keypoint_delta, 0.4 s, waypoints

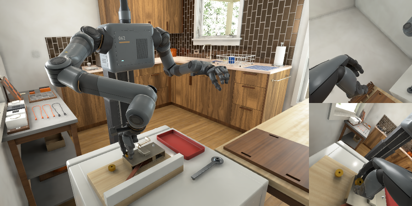R -113 402 592, 2 100 -1, -50 2 87, 22, tips 18 27 123, 25 65 124, 6 67 124, -14 43 57. L 311 229 873, 15 65 -75, -13 76 63, 36, tips 17 -21 124, 26 -73 125, 6 -73 124, -13 -40 67. Camera 482, -1 33 94, 100 4 0

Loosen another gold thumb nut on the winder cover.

R500498499459500481537500517t499493500i501509500m500506501r500499505 L500500500500503503501496497t500499500i500500500m500499500r500500500
